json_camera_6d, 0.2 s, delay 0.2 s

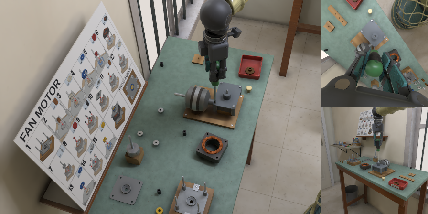R 172 -115 1345, 10 58 81, 21 78 -59, 31. Camera 1278, -9 -59 -80
{"arm": {"position": [0.172, -0.115, 1.345], "rotation": [0.972, -0.231, 0.048, 0.214, 0.778, -0.590], "gripper": 0.031}}

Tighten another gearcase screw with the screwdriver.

{"arm": {"position": [0.172, -0.114, 1.347], "rotation": [0.816, 0.414, -0.403, -0.569, 0.701, -0.430], "gripper": 0.020}}
